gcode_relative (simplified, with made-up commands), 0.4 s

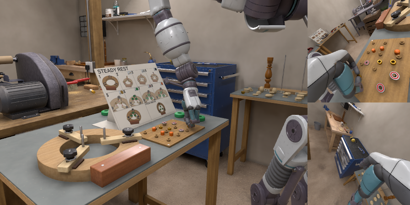R 599 54 573, 0 0 -100, 100 0 0, 119, tips 21 -14 152, 30 130 154, 6 130 155. L 108 452 16, 1 0 -100, 98 18 1, 1, tips 24 -41 134, 27 -70 136, 9 -55 82. Base. Camera -887 663 373, 97 -5 -24, -5 -100 0

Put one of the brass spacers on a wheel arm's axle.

T2 G91 G1 X-3.9 Y5.3 Z22.8 A0.0 B0.2 C-0.2 S0.0
T2 M100 (thumb) 0.1 1.0 -0.3
T2 M100 (middle) 0.0 -0.5 2.3
